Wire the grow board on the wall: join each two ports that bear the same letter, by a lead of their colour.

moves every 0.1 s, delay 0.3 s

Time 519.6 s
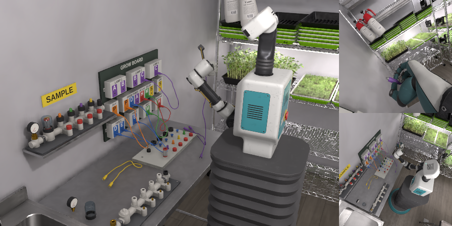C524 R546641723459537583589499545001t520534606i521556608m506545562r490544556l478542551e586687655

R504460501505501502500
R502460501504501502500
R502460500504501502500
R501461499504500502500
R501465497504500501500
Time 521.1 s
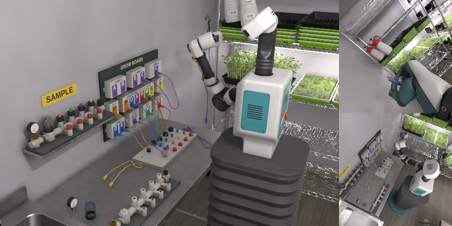C524 R551600727462518591592500539001t521534606i518556608m506545562r490544556l478542551e569667668

R501497496
hold
hold
hold
Rt500512495
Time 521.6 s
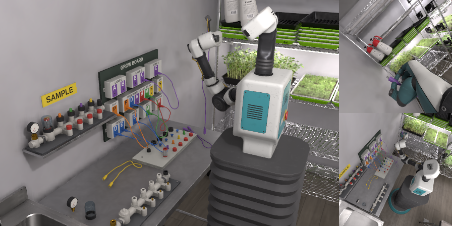C524 R551600727462518591592500539001t521534606i519556608m506545562r490544556l478542551e569667668

hold
hold
hold
hold
hold
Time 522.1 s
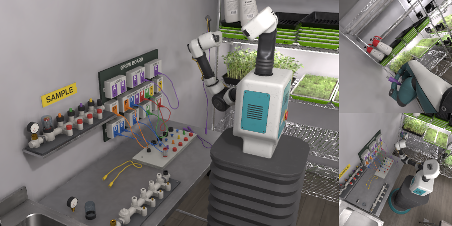C524 R551600726462518591592500539001t520534606i519556608m506545562r490544556l478542551e569667668

hold
hold
hold
hold
hold
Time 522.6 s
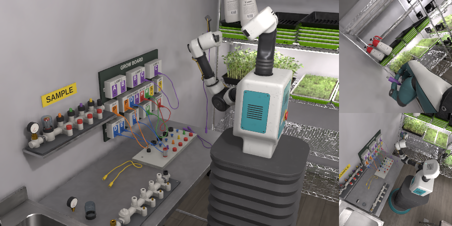C524 R551600726462518591592500539001t520534606i519556608m506545562r490544556l478542551e569667668

hold
Rt499512494
hold
hold
hold
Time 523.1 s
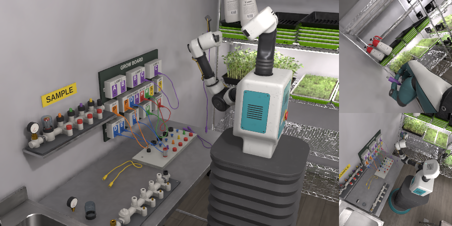C524 R551600726462518591592500539001t520534606i519556608m506545562r490544556l478542551e569667668

hold
hold
hold
hold
hold
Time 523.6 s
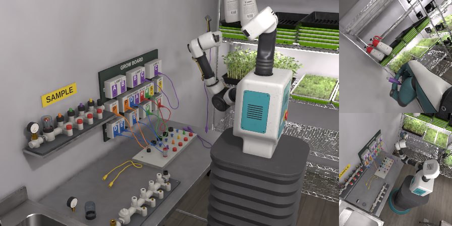C524 R551600726462518591592500539001t518535606i519556608m506545562r490544556l478542551e569667668

hold
hold
hold
hold
hold
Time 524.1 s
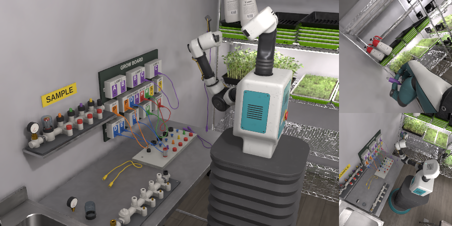C524 R551600726462518591592500539001t518535606i519556608m506545562r490544556l478542551e569667668

hold
hold
hold
hold
hold
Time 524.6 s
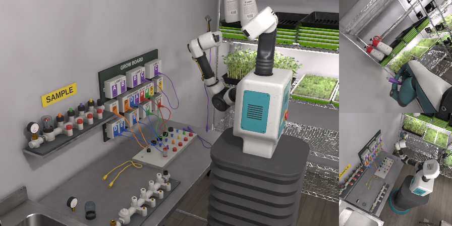C524 R551600726462518591592500539001t518535606i519556608m506545562r490544556l478542551e569667668

hold
hold
hold
hold
hold
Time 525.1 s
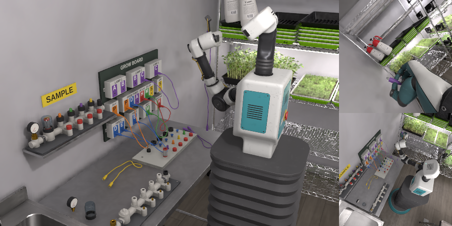C524 R551600726462518591592500539001t518535606i519556608m506545562r490544556l478542551e569667668

hold
hold
hold
hold
hold
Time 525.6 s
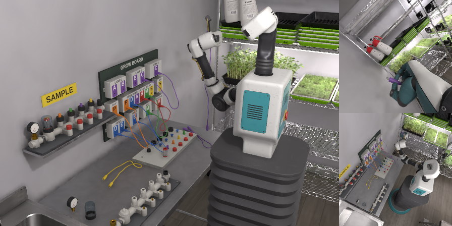C524 R551600726462518591592500539001t518535606i519556608m506545562r490544556l478542551e569667668

hold
hold
hold
hold
R502496498
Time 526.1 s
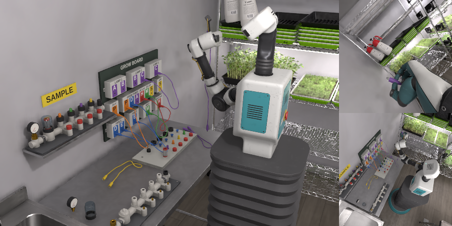C524 R551600726462518591592500539001t518535606i519556608m506545562r490544556l478542551e569667668

R504493498501501500500
R508488498502501501500
R512484498502502501500
R517479498503503501500
R519477497503503501500
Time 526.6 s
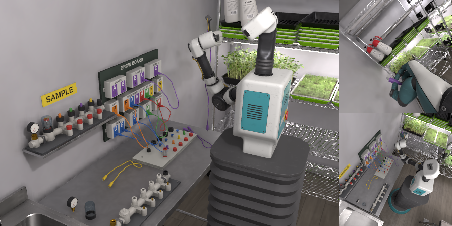C524 R552599726462517591592500538001t518535606i519556608m506545562r490544556l478542551e569666669

R518478497503503501500
R515482497502503501500
R510487497502502501500
R506491497
hold
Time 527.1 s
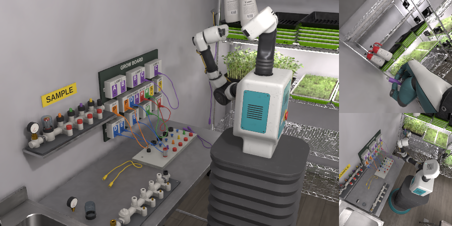C524 R560589726466512593594500534001t518535606i519556608m506545562r490544556l478542551e572660674

R501497498
hold
hold
B500501501
B499509511
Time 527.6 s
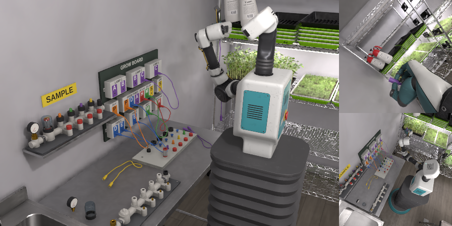C524 R564586726468510594595500533001t518535606i519556608m506545562r490544556l478542551e573658676

B498522527
B496537545
B495548558
B494554566
B494554566
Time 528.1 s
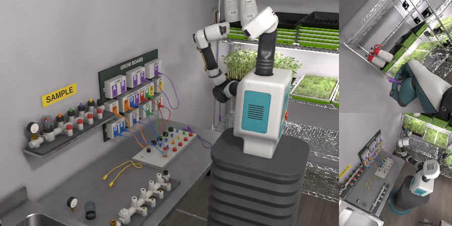C524 R558587724465511593593501536001t518535606i519556608m506545562r490544556l478542551e567658672

B494550562
B495542552
B497530537
B498515519
hold
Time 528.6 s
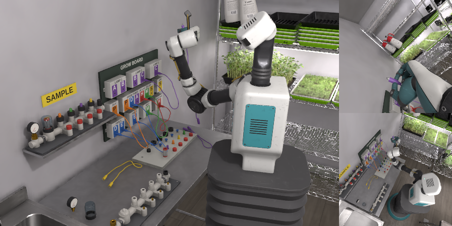C524 R514585683444510583583500556001t518535606i519556608m506545562r490544556l478542551e537658640

hold
hold
hold
hold
hold
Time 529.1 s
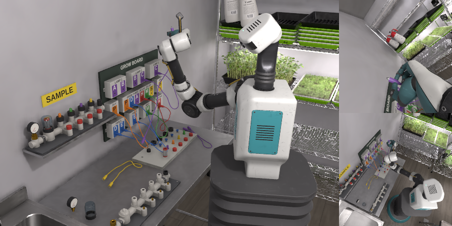C524 R504586673439511579579500561001t518535606i519556608m506545562r490544556l478542551e530658630

hold
hold
hold
hold
hold
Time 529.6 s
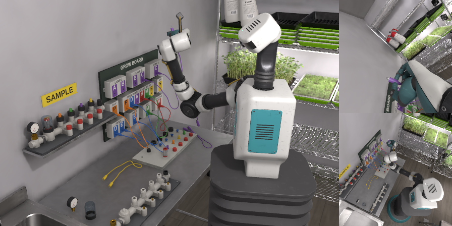C524 R504586672439510578579500561001t518535606i519556608m506545562r490544556l478542551e529658628

hold
hold
hold
hold
hold
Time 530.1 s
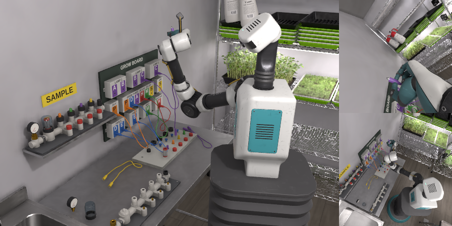C524 R504586673439511579579500561001t518535606i519556608m506545562r490544556l478542551e529658629

hold
hold
hold
hold
hold
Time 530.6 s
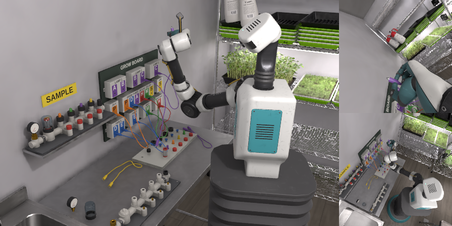C524 R504586673439511578579500561001t518535606i519556608m506545562r490544556l478542551e529658629

hold
hold
hold
hold
hold
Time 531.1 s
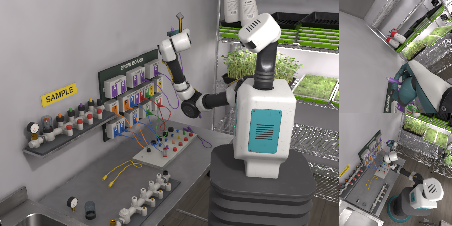C524 R504586673439511578579500561001t518535606i519556608m506545562r490544556l478542551e529658629

hold
hold
hold
hold
hold
